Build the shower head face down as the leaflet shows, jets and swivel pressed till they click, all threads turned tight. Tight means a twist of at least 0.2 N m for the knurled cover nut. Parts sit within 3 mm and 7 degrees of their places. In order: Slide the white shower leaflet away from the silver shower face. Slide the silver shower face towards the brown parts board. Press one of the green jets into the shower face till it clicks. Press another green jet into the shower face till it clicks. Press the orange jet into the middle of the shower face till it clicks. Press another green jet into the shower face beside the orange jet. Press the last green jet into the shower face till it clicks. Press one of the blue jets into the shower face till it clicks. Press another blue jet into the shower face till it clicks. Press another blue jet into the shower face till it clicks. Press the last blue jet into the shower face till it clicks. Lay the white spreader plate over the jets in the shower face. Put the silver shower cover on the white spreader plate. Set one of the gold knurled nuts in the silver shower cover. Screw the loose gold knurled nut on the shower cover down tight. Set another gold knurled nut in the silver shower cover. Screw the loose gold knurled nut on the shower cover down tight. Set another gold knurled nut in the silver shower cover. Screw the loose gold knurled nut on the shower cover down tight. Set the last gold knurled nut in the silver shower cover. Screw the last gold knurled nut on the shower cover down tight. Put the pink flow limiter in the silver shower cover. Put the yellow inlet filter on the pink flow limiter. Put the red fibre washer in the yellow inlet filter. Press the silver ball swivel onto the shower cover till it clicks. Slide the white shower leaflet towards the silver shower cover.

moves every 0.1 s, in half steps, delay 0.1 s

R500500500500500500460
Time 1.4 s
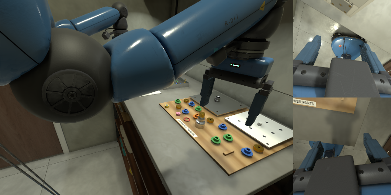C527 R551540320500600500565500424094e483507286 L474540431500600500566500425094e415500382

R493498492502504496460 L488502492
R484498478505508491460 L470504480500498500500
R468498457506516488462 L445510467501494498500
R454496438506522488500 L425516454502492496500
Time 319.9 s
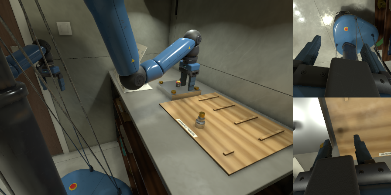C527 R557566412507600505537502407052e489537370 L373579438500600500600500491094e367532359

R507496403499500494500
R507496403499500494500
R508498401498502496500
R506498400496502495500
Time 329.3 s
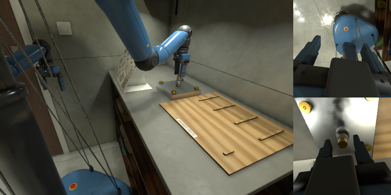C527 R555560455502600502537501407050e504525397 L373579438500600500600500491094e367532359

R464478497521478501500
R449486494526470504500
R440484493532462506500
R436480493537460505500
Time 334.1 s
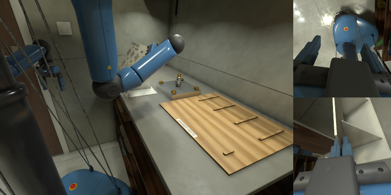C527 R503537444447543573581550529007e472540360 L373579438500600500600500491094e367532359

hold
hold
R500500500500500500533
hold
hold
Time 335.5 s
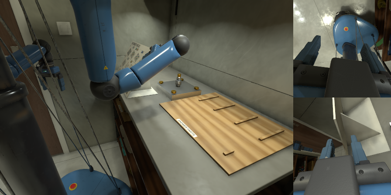C527 R507537434447543573581550529040e470540359 L373579438500600500600500491094e367532359

R512500465500500500540
R506500483500498500540
R500500496500498500540
hold
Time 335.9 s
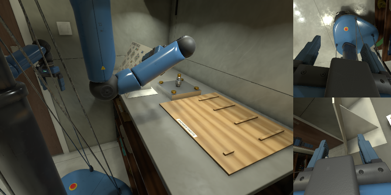C527 R508537429447543573581550530076e470540359 L373579438500600500600500491094e367532359

hold
hold
hold
hold
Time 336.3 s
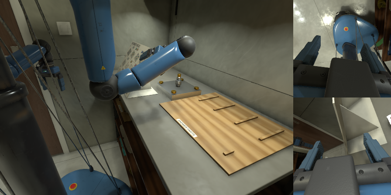C527 R508537429447543573581550530094e470540359 L373579438500600500600500491094e367532359

hold
hold
hold
hold
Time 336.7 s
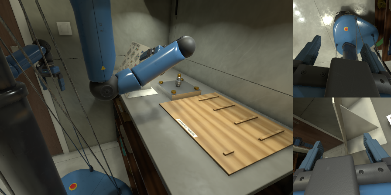C527 R508537429447543573581550530094e470540359 L373579438500600500600500491094e367532359

hold
hold
hold
hold
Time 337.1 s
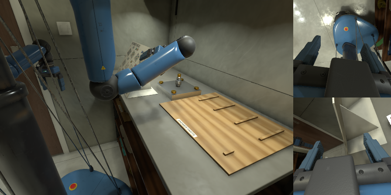C527 R508537429447543573581550530094e470540359 L373579438500600500600500491094e367532359

done
